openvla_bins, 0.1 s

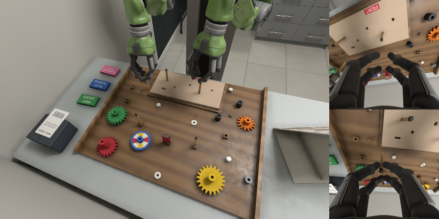R -73 -126 617, 3 74 67, 97 14 -19, 4, tips 18 -16 147, 18 4 148, -18 6 147, -18 -6 147. L 124 -118 575, -11 70 71, 75 52 -40, 16, tips 18 15 147, 18 -17 147, -18 -13 146, -18 13 146. Base. Camera 596, -9 -54 -84

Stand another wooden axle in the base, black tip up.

146 126 133 128 125 123 0 128 128 128 128 128 128 128 128 128 128 128 128 124 145 116 126 128 129 38 128 128 128 128 128 128 128 128 128 128 128 128 128 128 128
